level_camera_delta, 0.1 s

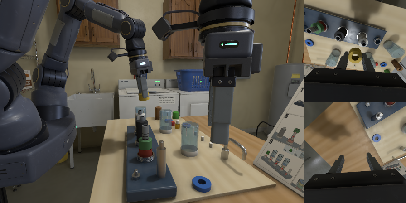R 97 76 229, 0 100 0, 28 0 96, 63. L -33 73 583, 14 99 5, -31 -1 95, 37. Base. Camera 280, 0 17 99, 100 0 0

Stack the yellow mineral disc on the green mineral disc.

R500500500 L505497437500518496491 B500500500
